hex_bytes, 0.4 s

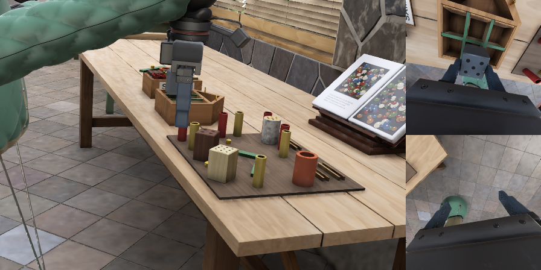R -12 233 869, 0 100 0, -1 0 -100, 110. L -62 356 1861, 0 100 0, 33 0 -95, 56. Camera 1310, 3 30 95, 100 -9 0

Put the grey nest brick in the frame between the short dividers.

8008008008008008000007FC7D48067F87FF7FD957
